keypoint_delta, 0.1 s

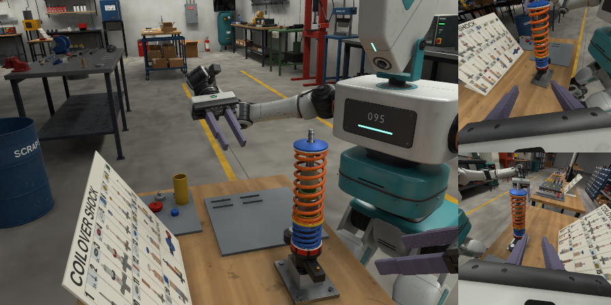R -2 318 868, 36 50 -79, -91 0 -42, 39. L 278 410 522, -55 57 61, 74 0 67, 88. Base. Camera 1357, -2 37 93, 100 4 0

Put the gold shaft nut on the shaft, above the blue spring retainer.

R458523531483505490478506501 L500500500500500500500500500 B500500500
